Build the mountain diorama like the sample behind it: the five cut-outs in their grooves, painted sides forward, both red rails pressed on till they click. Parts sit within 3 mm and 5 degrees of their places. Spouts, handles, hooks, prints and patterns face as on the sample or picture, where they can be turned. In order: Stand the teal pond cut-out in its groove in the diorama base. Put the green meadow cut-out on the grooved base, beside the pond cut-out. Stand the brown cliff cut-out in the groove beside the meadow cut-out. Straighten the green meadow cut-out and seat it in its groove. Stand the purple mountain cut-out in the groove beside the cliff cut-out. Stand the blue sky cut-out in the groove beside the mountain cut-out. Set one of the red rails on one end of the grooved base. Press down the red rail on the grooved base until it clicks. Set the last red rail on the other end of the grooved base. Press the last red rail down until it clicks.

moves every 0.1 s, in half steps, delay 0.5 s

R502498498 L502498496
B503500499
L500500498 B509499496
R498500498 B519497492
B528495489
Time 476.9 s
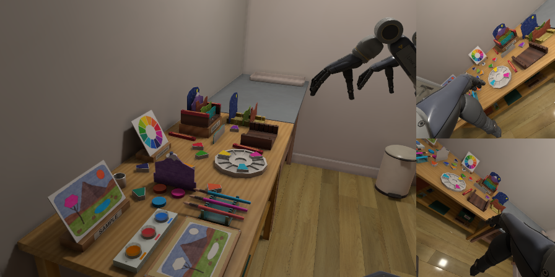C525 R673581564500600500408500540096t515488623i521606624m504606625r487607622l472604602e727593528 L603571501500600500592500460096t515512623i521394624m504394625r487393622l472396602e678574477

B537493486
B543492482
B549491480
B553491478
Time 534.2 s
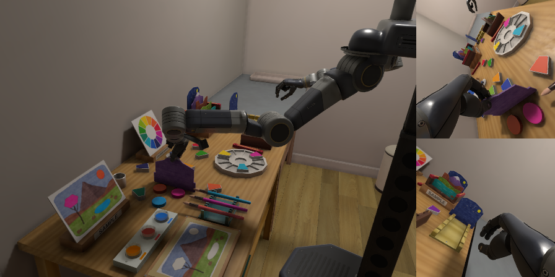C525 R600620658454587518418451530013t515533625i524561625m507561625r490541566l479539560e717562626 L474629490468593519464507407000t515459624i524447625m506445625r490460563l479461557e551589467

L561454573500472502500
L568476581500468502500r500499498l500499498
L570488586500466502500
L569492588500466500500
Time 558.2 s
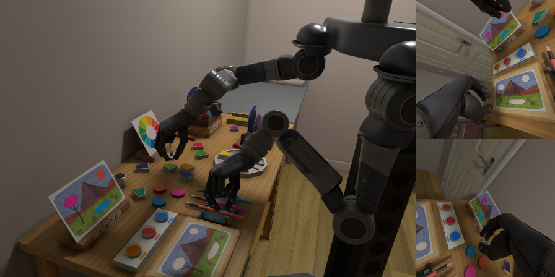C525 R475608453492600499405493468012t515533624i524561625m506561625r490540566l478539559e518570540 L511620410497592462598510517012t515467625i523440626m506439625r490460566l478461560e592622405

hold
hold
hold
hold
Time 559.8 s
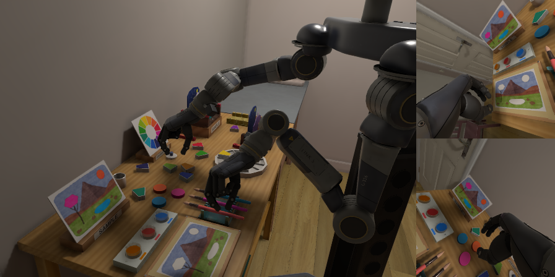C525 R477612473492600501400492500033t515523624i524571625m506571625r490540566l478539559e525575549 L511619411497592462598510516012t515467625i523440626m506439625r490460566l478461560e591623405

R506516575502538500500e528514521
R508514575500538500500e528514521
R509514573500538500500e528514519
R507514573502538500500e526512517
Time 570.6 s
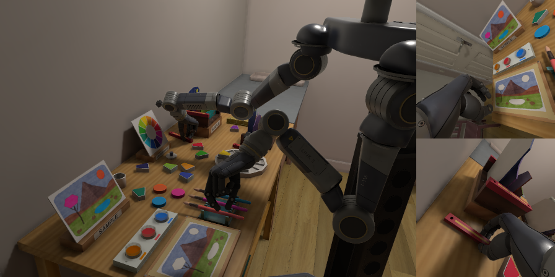C525 R478654590500600500560500580013t515533624i524561625m506560625r490543556l478542551e536597542 L511619411497592462598510516012t515467625i523440626m506439625r490460566l478461560e592622405

Re485496470
Re483496470
Re483494472
Re483492474
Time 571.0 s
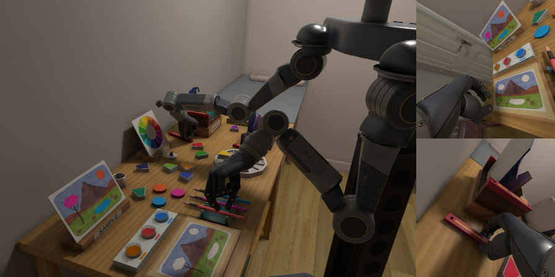C525 R478654590500600500561500580013t515533624i524561625m506560625r490543556l478542551e534599535 L511619411497592461598510516012t515467625i523440626m506439625r490460566l478461560e592622405

Re483488474
Re481486474
Re480484476
Re480482478
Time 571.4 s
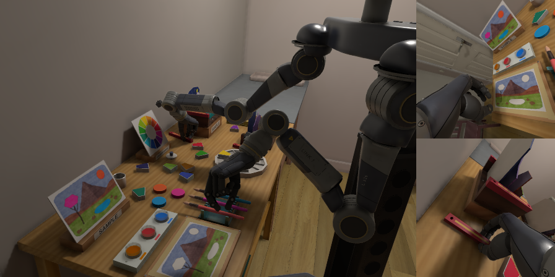C525 R478654590500600500560500580013t515533624i524561625m506560625r490543556l478542551e530598529 L511619411497592461598510516012t515467625i523440626m506439625r490460566l478461560e592622405

Re480480478
Re480480480
R502486498
R502474498
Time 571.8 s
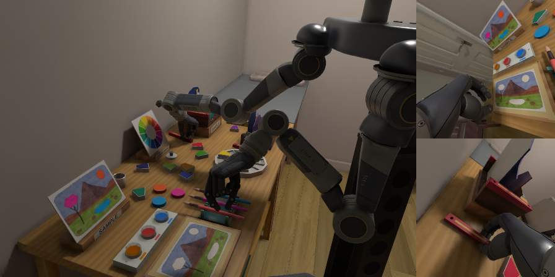C525 R478654590500600500560500580013t515533624i524561625m506560625r490543556l478542551e527596523 L511619411497592461598510516012t515467625i523440626m506439625r490460566l478461560e592622405

R502450498
R502424498e486482482
R502404498
R502396498
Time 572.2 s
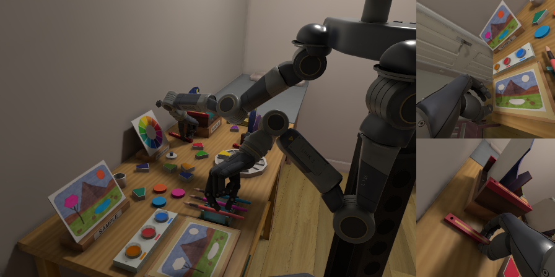C525 R478653590500600500561500580013t515533624i524561625m506560625r490543556l478542551e523592518 L511619411497592461598510516012t515467625i523440626m506439625r490460566l478461560e592622405

R502394500
R504394500
R508394503
R514394505e478458502
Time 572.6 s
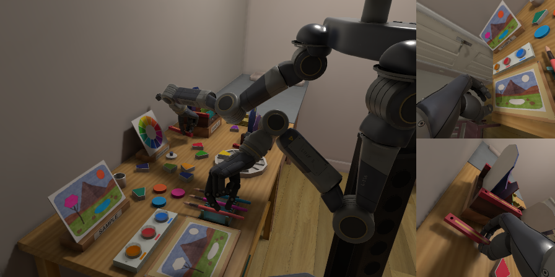C525 R478641590500600500560500580013t515533624i524561625m506560625r490543556l478542551e521589515 L511619411497592461598510516012t515467625i523440626m506439625r490460566l478461560e592622405

R528402517
R545414527
R564436541
R579460552
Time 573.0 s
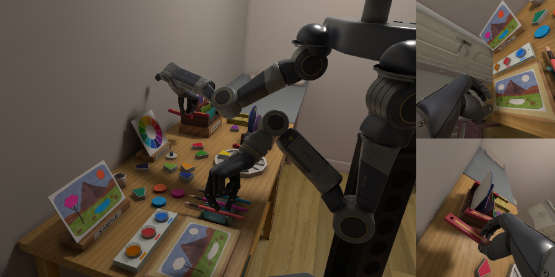C525 R478618590500600500561500580013t515533624i524561625m506560625r490543556l478542551e517583514 L511619411497592461598510516012t515467625i523440626m506439625r490460566l478461560e592622405

R587486557
R589504557e509516525
R587512557
R587514557
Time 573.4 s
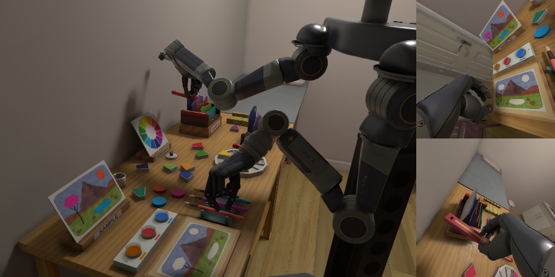C525 R485598595500600500560500580013t515533624i524561625m506560625r490543556l478542551e515578517 L511619411497592462598510516012t515467625i523440626m506439625r490460566l478461560e592622405

R589516557
R589516555t500516495
R587516555
R587516557
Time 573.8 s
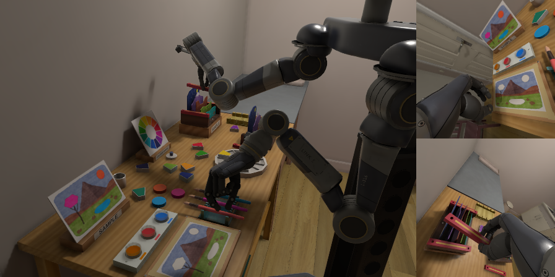C525 R504596607500600500560500580013t515533624i524561625m506560625r490543556l478542551e517581523 L511619411497592461598510516012t515467625i523440626m506439625r490460566l478461560e592622405

R587516557
R587516557
R587518555
R585522555
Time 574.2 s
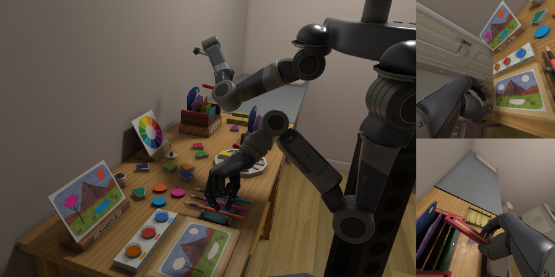C525 R522600620500600500560500580013t515533624i524561625m506560625r490543556l478542551e521585531 L511619411497592462598510516012t515467625i523440626m506439625r490460566l478461560e592622405

R572538546
R555556534
R532556517
R514540505
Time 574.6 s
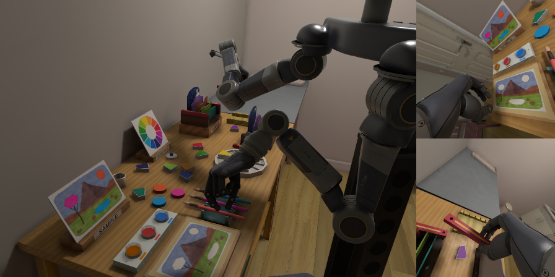C525 R541604633500600500560500580013t515533624i524561625m506561625r490543556l478542551e526586542 L511619411497592462598510516012t515467625i523440626m506439625r490460566l478461560e592622405

R504522498
R502506498
hold
hold
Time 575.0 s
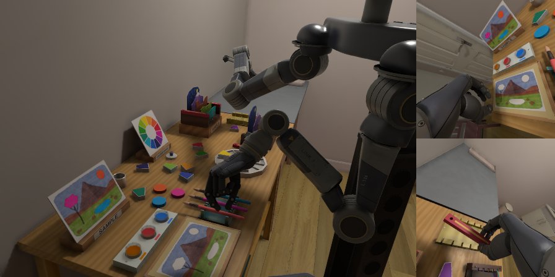C525 R555614642500600500561500580013t515533624i524561625m506561625r490543556l478542551e532589547 L511619411497592462598510516012t515467625i523440626m506439625r490460566l478461560e592622405

R502498498
B496504500
B488514500
B478525500
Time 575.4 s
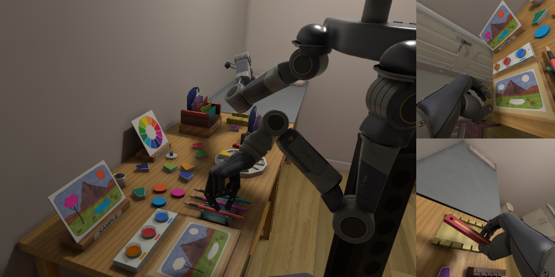C525 R555619643500600500560500580013t515533624i524561625m506561625r490543556l478542551e533591547 L511619411497592462598510516012t515467625i523440626m506439625r490460566l478461560e592622405

B469535500
B464540500
R507496495500500502500 B463542501
B466538501
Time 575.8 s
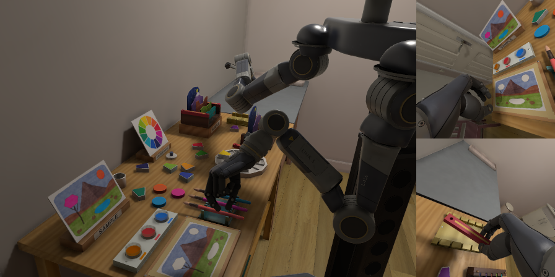C525 R557619641501600500560500580013t515533624i524561625m506561625r490543556l478542551e535591545 L513620410498592461598509516012t515467625i523440626m506439625r490460566l478461560e594622403

B473531500
B482520500
B492509500
hold
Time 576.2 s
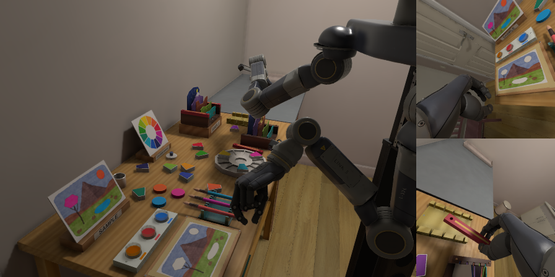C525 R576618626500600500561500580013t515533624i524561625m506561625r490543556l478542551e552591531 L532619395497592462598510517012t515467625i523440626m506439625r490460566l478461560e612622389

R495504506
hold
hold
hold
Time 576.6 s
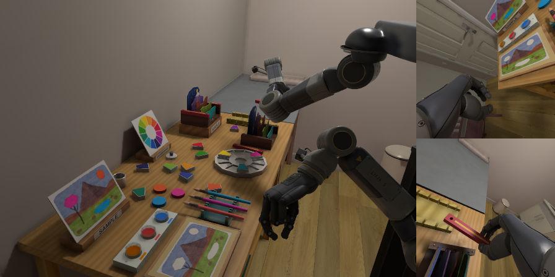C525 R586618618499600500560500580013t515533624i524561625m506561625r490543556l478542551e563591523 L542619386497592462598510517012t515467625i523440626m506439625r490460566l478461560e621622381

hold
hold
hold
hold
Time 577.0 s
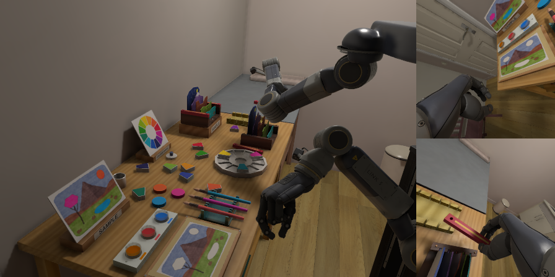C525 R584619619500600500560500580013t515533624i524561625m506561625r490543556l478542551e562591523 L540619388497592461598510516012t515467625i523440626m506439625r490460566l478461560e621622381

R502506498500496500500
R504516498500490500500
R504532498500482500500
R502546500502476500500
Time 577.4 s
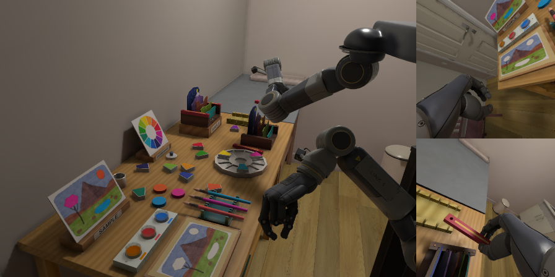C525 R585619619500600500560500580013t515533624i524561625m506561625r490543556l478542551e562591523 L541619387497592461598510517012t515467625i523440626m506439625r490460566l478461560e621622381

R502554502502472500500
R502552502500474500500
R502540500500480500500
R502524498502486500500
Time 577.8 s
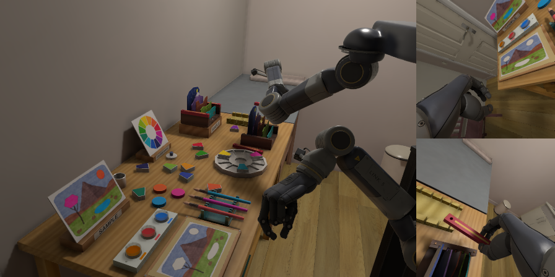C525 R585623619500600500554500584013t515533624i524561625m506561625r490543556l478542551e564593522 L541619387497592462598510517012t515467625i523440626m506439625r490460566l478461560e621622381

R502510498
R500504498
R500500498500500502500t502516494m500493497
hold
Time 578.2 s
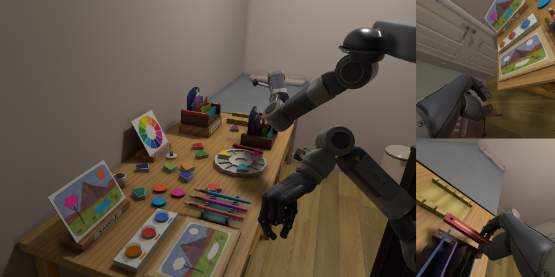C525 R585634619500600500538500592013t515533624i524561625m506561625r490543556l478542551e567599519 L541619387497592461598510517012t515467625i523440626m506439625r490460566l478461560e621622381

hold
hold
R499502492
R496504483500498502500
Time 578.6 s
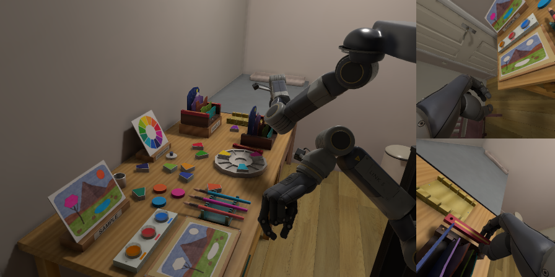C525 R584636619500600500535500594013t515533624i524561625m506561625r490543556l478542551e568600518 L541619387497592462598510517012t515467625i523440626m506439625r490460566l478461560e621622381

R496506479
R498504482
R497506488
R500504496
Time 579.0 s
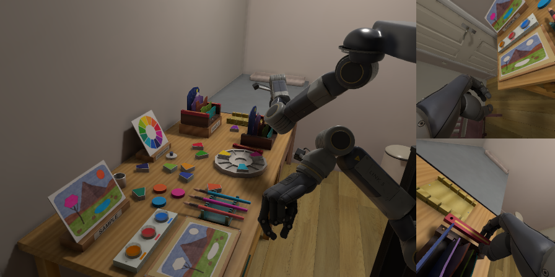C525 R584636619500600500535500594013t515533624i524561625m506561625r490543556l478542551e568600518 L541619387497592461598510517012t515467625i523440626m506439625r490460566l478461560e621622381

R502504500
R502504500
R502506498
R502506498
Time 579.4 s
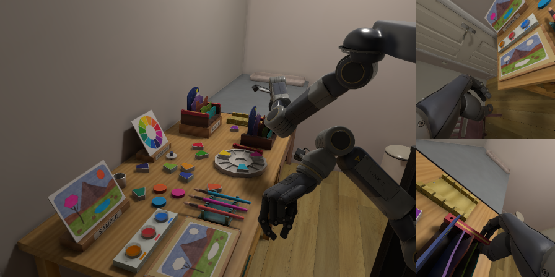C525 R583637615499600500534500594013t515533624i524561625m506561625r490543556l478542551e568602514 L541619387497592462598510517012t515467625i523440626m506439625r490460566l478461560e621622381

R502506498
R502508498
hold
hold
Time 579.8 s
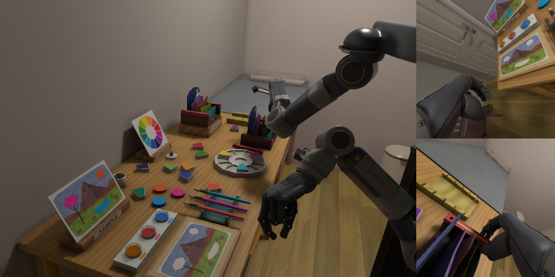C525 R583639616499600500535500594013t515533624i524561625m506561625r490543556l478542551e569602514 L541619387497592461598510517012t515467625i523440626m506439625r490460566l478461560e621622381

hold
Rt500508498i499496499m500496499
Rt500499500i500499500m500499500
Rt500498500i500502500m500502500
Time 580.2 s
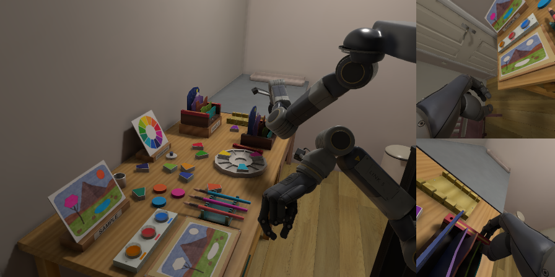C525 R583640616499600500534500594013t515533624i524561625m506561625r490543556l478542551e569603514 L541619387497592462598510517012t515467625i523440626m506439625r490460566l478461560e621622381

Rt500498500i500503500m500503500
Rt500497500i500504500m500504500
Ri500504500m500504500
Rm500503500r500499501l500499501
Rm500502500r500499502
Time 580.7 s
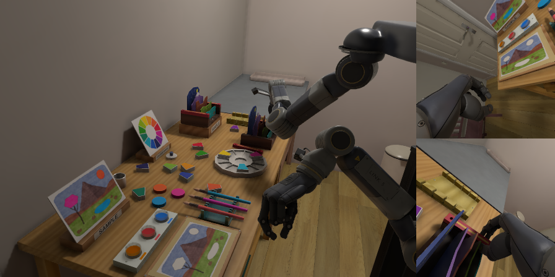C525 R583640616499600500534500594015t515531624i524561625m506561626r490543556l478542551e569603514 L541619387497592462598510517012t515467625i523440626m506439625r490460566l478461560e621622381

Rt500499500i500501500r500498506l501498505
Rm500501500r500499504l500499504
Rt500499500r500498504l501498504
Rr500498503l501498503
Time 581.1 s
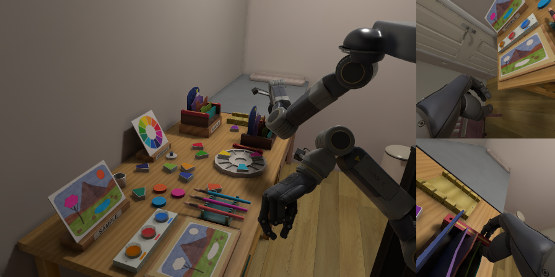C525 R583640616499600500534500594022t515528624i524565625m506565625r490543556l478542551e569603514 L541619387497592461598510517012t515467625i523440626m506439625r490460566l478461560e621622381

R502496500496500504500r500498503l501499503
R504490504485500505500r500500502
R507488511475502507500r500500502
R508488519469502509500l500500501
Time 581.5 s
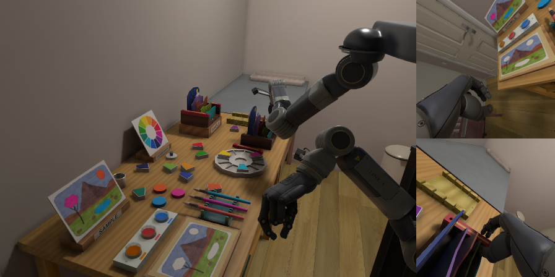C525 R583640616499600500534500594024t515527624i524567625m506567625r490541561l478540555e569603514 L541619387497592461598510517012t515467625i523440626m506439625r490460566l478461560e621622381

R509492525467500513500r500501501
R505496529464500514500r500501501l500501501
R489500529467500513500
R465502527471500511500
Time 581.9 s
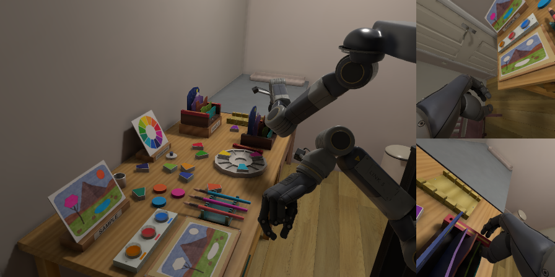C525 R583639616497600493535508594025t515527624i524567625m506567625r490539564l479538558e568598521 L541619387497592462598510517012t515467625i523440626m506439625r490460566l478461560e621622381

R460508518479500508500
R477514508
R492520501
R498522500
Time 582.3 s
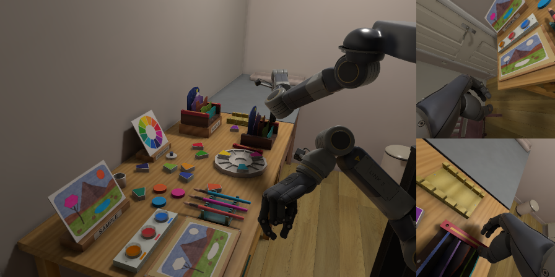C525 R583638621487594467533535588026t515526624i524567625m506567625r490540565l479539559e573585540 L541619387497592462598510517012t515467625i523440626m506439625r490460566l478461560e621622381

R498528496
R498536496t502505500
R499538494t502507500
Rt503510500
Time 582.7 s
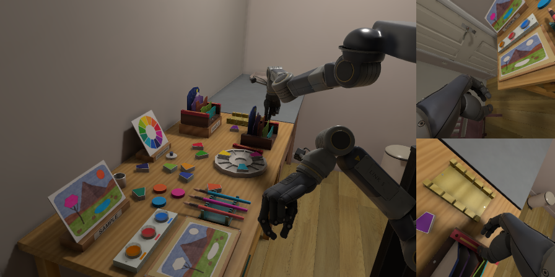C525 R577640624484588456531547583027t514525624i524567625m506567625r490540566l479539559e579578547 L541619387497592462598510517012t515467625i523440626m506439625r490460566l478461560e621622381

R495526487t502512499
R493508485t502514499
R495492489t502514498
R498476496t502512498
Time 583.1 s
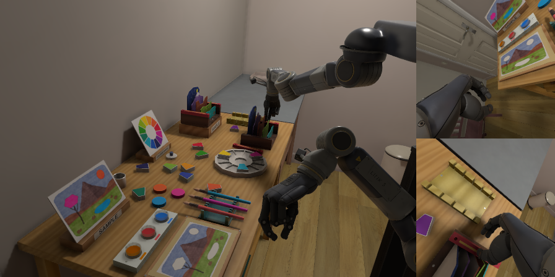C525 R577641626483588457532547583033t513519625i524567625m506567625r490540566l479539559e581577549 L541619387497592462598510517012t515467625i523440626m506439625r490460566l478461560e621622381

R502472502t502509498
R502480500t500499500
Rt499494501
Rt499493501
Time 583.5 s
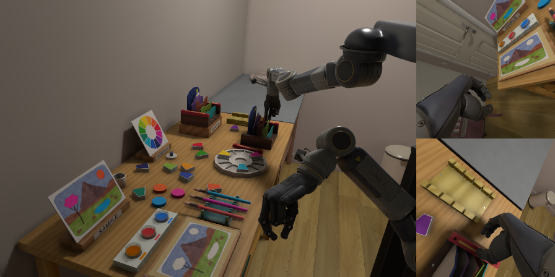C525 R577641625483588455531548582027t514524625i524567625m506567625r490540566l479539560e580578548 L541620387497592462598510517012t515467625i523440626m506439625r490460566l478461560e621623381

Rt499495501
hold
hold
R504500498
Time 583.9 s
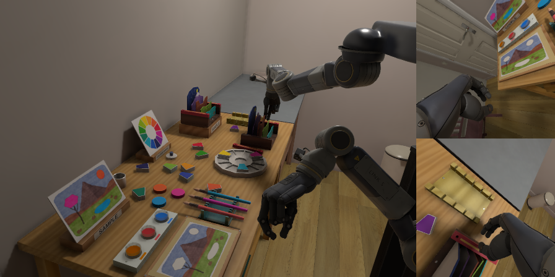C525 R577637625483588456531547583019t516533623i524567625m506567625r490540566l479539560e578577547 L541619387497592461598510517012t515467625i523440626m506439625r490460566l478461560e621622381

hold
hold
hold
R502484498e494488501
R500466496
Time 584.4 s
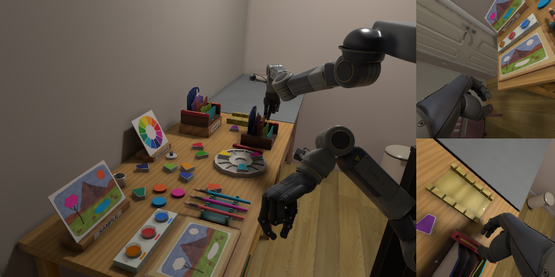C525 R577637625483588456531547583025t515527625i524567625m506567625r490540566l479539560e578577547 L541619387497592461598510517012t515467625i523440626m506439625r490460566l478461560e621622381

R497440488502500500500
R496422476504502496500t500499500i500501500m500501500
R489416455511504495500
R481426430515504493500
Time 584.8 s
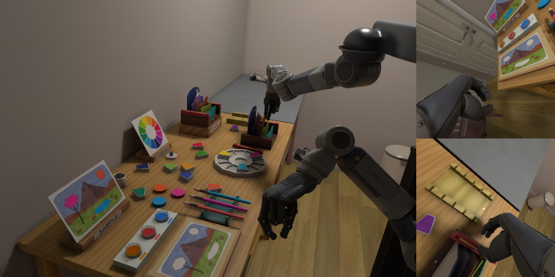C525 R577636625483588456531547583025t515527625i524567625m506567625r490540566l479539560e578577547 L541619387497592461598510517012t515467625i523440626m506439625r490460566l478461560e621622381

R475454409517506490500e432544402
R472478397521508488500e443558386
R471498392521508488500
R471508392521506488500
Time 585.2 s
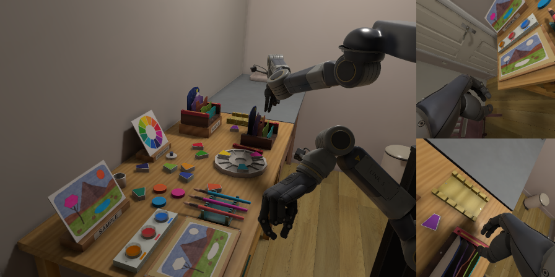C525 R576621620484591461534542584026t515526625i524567625m506568625r490540566l479539560e569576542 L541619387497592461598510517012t515467625i523440626m506439625r490460566l478461560e621622381

R471514392523506488500
R473518393523508488500
R472528397521508490500
R474542403519508490500
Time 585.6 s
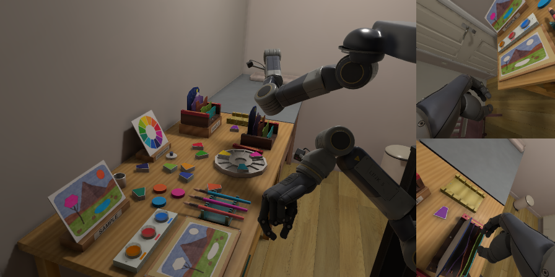C525 R569615600490597476541526588027t515526625i524568625m506568625r490540566l479539560e557588518 L541619387497592461598510517012t515467625i523440626m506439625r490460566l478461560e621622381

R478562417517506490500
R483578434515506491500
R491586455509504495500e580536462
R495584473504502498500e562524480
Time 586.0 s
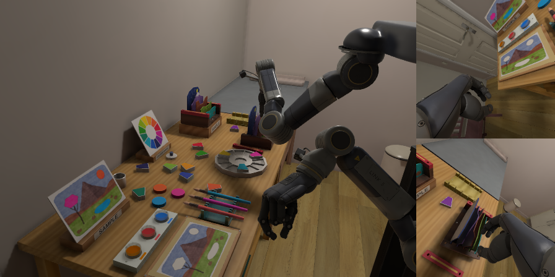C525 R563619578497600494547507588027t515526625i524568625m506568625r490540566l479539560e563604490 L541619387497592461598510517012t515467625i523440626m506439625r490460566l478461560e621622381

R499566488e541516492
R500544496
R500522498
hold
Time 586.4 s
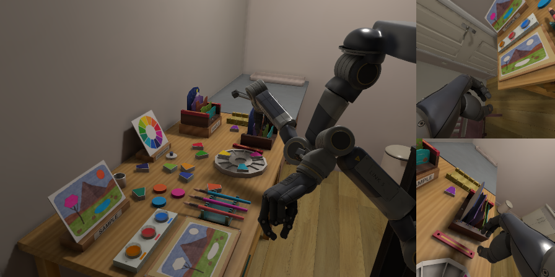C525 R559635564503600506550494586027t515526625i524568625m506568625r490540566l479539560e583616476 L541619387497592462598510517012t515467625i523440626m506439625r490460566l478461560e621622381

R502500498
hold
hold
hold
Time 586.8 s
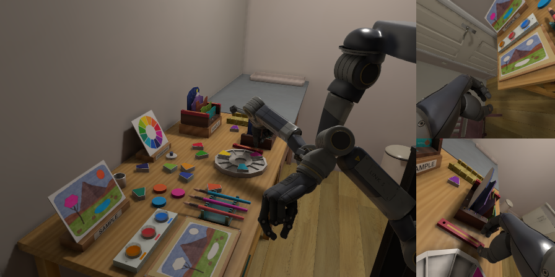C525 R558646562503600506551493586027t515526625i524568625m506568625r490540566l479539560e589618475 L541619387497592462598510517012t515467625i523440626m506439625r490460566l478461560e621622381

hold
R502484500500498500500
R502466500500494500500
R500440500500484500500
